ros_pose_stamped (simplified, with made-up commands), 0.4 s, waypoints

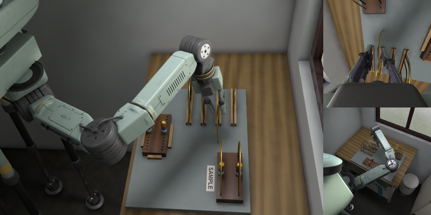R 735 255 149, 23 8 -97, -91 -33 -24, 24. Base. Camera 1046 -574 1126, -36 57 -74, 90 43 -10
pose: {position: {x: 0.7349, y: 0.2550, z: 0.1486}, orientation: {x: -0.812, y: 0.571, z: -0.071, w: 0.099}}
gripper: {position: 0.0240}
base: {forward: 0.0000, left: 0.0000, turn_left: 0.000}

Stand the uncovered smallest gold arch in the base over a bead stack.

pose: {position: {x: 0.7335, y: 0.3048, z: 0.1906}, orientation: {x: -0.812, y: 0.571, z: -0.070, w: 0.100}}
